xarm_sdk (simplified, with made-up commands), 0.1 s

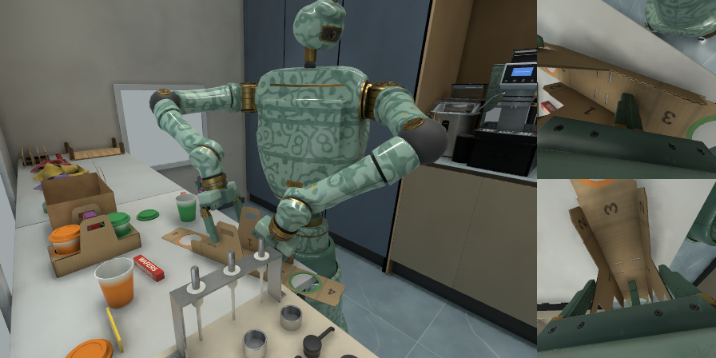R 432 -69 84, 0 31 -95, -100 2 0, 108. L 434 32 15, 0 -48 -88, 1 88 -48, 0. Base. Camera 967 355 456, -83 -46 -32, -49 87 1
right.set_servo_cartesian([432.3, -68.8, 84.3, 179.8, 17.9, -91.2])
right.set_gripper_position(833)
left.set_servo_cartesian([433.6, 32.2, 15.0, -151.3, 0.2, 179.6])
left.set_gripper_position(0)
base.move(0.0, 0.0, 0.0)

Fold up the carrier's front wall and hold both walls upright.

right.set_servo_cartesian([433.6, -71.0, 71.4, 179.5, 24.9, -91.3])
right.set_gripper_position(771)
left.set_servo_cartesian([432.9, 31.2, 3.6, -151.7, -0.1, 179.5])
left.set_gripper_position(2)
base.move(0.0, -0.1, 0.0)
